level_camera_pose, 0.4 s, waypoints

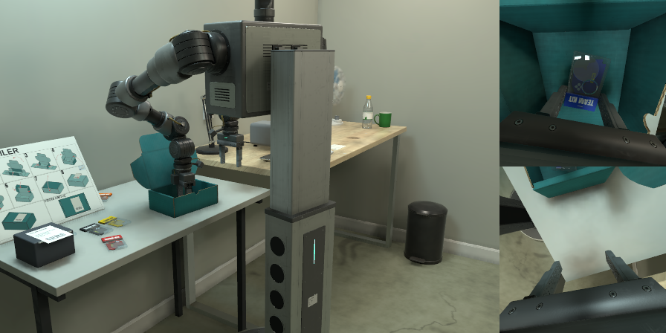R -81 437 1794, 0 100 0, -75 0 66, 82. L -253 549 1620, 0 100 0, 56 0 -83, 59. Base. Camera 568, 0 25 97, 100 0 0
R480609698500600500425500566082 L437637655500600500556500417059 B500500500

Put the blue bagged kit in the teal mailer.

L437637655500600500556500417082
